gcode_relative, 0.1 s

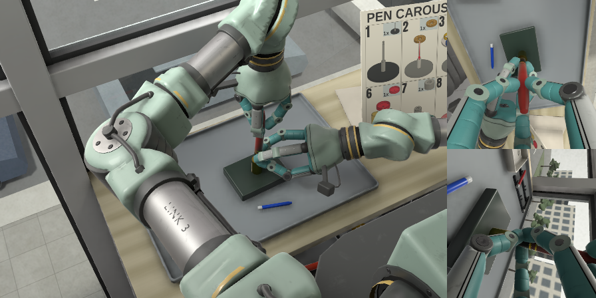R 497 15 73, 47 82 -34, 58 1 82, 5, tips 0 -4 144, 5 4 146, -18 11 146. L 508 15 159, 0 0 -100, 94 34 0, 9, tips 0 14 145, 8 -6 146, -13 -5 147. Base. Camera -8 326 832, 57 -26 -78, -44 -90 -2

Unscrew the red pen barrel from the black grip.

T1 G91 G1 X0.0 Y0.0 Z0.0 A0.0 B0.0 C0.0 S37.0
T2 G91 G1 X-0.2 Y-0.3 Z0.1 A0.0 B0.0 C11.8 S0.0
